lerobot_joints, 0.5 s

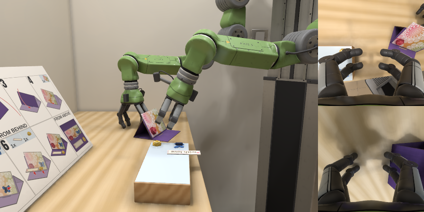R joints 9 -1 48 46 143 117 2, 518 -255 18, -3 4 -100, -64 77 6, 60, tips 18 -38 146, 18 38 146, -18 38 146, -18 -38 147. L joints -14 -33 78 51 42 -88 99, 510 20 90, 31 -35 -89, -53 -84 15, 36, tips 18 26 130, 18 -26 131, -18 -26 131, -18 26 131. Torso joints 760. Base. Camera 807 667 274, -39 -90 -18, -92 40 -1
{"right_j1.pos": 8.8, "right_j2.pos": -1.5, "right_j3.pos": 48.2, "right_j4.pos": 46.4, "right_j5.pos": 142.9, "right_j6.pos": 117.2, "right_j7.pos": 2.2, "right_grip.pos": 48, "right_thumb_x.pos": 18.3, "right_thumb_y.pos": -38.2, "right_thumb_z.pos": 146.2, "right_index_x.pos": 18.4, "right_index_y.pos": 38.3, "right_index_z.pos": 146.3, "right_middle_x.pos": -18.4, "right_middle_y.pos": 38.4, "right_middle_z.pos": 146.5, "right_ring_x.pos": -18.4, "right_ring_y.pos": -38.0, "right_ring_z.pos": 146.7, "left_j1.pos": -14.3, "left_j2.pos": -32.5, "left_j3.pos": 78.2, "left_j4.pos": 51.3, "left_j5.pos": 41.5, "left_j6.pos": -87.9, "left_j7.pos": 98.6, "left_grip.pos": 29, "left_thumb_x.pos": 18.4, "left_thumb_y.pos": 26.3, "left_thumb_z.pos": 130.3, "left_index_x.pos": 18.4, "left_index_y.pos": -25.7, "left_index_z.pos": 130.8, "left_middle_x.pos": -18.4, "left_middle_y.pos": -26.0, "left_middle_z.pos": 130.6, "left_ring_x.pos": -18.4, "left_ring_y.pos": 26.2, "left_ring_z.pos": 130.9, "t1.pos": 759.8, "forward.pos": 0.0, "left.pos": 0.0, "turn_left.pos": 0.0}

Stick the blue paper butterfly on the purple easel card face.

{"right_j1.pos": 8.7, "right_j2.pos": -1.5, "right_j3.pos": 48.3, "right_j4.pos": 46.4, "right_j5.pos": 142.8, "right_j6.pos": 117.3, "right_j7.pos": 2.2, "right_grip.pos": 48, "right_thumb_x.pos": 18.3, "right_thumb_y.pos": -38.5, "right_thumb_z.pos": 146.2, "right_index_x.pos": 18.4, "right_index_y.pos": 38.7, "right_index_z.pos": 146.1, "right_middle_x.pos": -18.4, "right_middle_y.pos": 38.0, "right_middle_z.pos": 146.4, "right_ring_x.pos": -18.4, "right_ring_y.pos": -38.1, "right_ring_z.pos": 146.7, "left_j1.pos": -11.6, "left_j2.pos": -16.7, "left_j3.pos": 78.4, "left_j4.pos": 33.9, "left_j5.pos": 38.9, "left_j6.pos": -108.8, "left_j7.pos": 106.5, "left_grip.pos": 29, "left_thumb_x.pos": 18.4, "left_thumb_y.pos": 27.2, "left_thumb_z.pos": 130.9, "left_index_x.pos": 18.4, "left_index_y.pos": -25.4, "left_index_z.pos": 130.4, "left_middle_x.pos": -18.4, "left_middle_y.pos": -26.1, "left_middle_z.pos": 131.1, "left_ring_x.pos": -18.4, "left_ring_y.pos": 26.7, "left_ring_z.pos": 130.7, "t1.pos": 759.8, "forward.pos": 0.0, "left.pos": 0.1, "turn_left.pos": 0.0}
